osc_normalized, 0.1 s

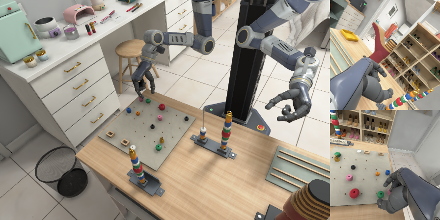R 484 -265 56, 15 34 -93, 91 -42 0, 21, tips 15 22 124, 15 72 125, 7 43 75, -10 40 66, -21 39 60. L 473 235 174, 78 -60 -18, -61 -79 0, 21, tips 16 -21 125, 15 -72 125, 7 -44 74, -10 -40 66, -22 -39 60. Base. Camera 992 237 652, -55 -45 -71, -55 83 -9

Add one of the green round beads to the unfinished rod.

[0.017, 0.007, -0.054, 0.000, 0.000, 0.000, 0.56, 0.000, 0.000, 0.000, 0.000, 0.000, 0.000, 0.000, 0.000, 0.000, 0.000, 0.000, 0.000, 0.000, 0.000, 0.000, 0.000, 0.000, 0.000, 0.000, 0.000, 0.000, 0.55, 0.000, 0.000, 0.000, 0.000, 0.000, 0.000, 0.000, 0.000, 0.000, 0.000, 0.000, 0.000, 0.000, 0.000, 0.000, 0.000, 0.000, 0.000]
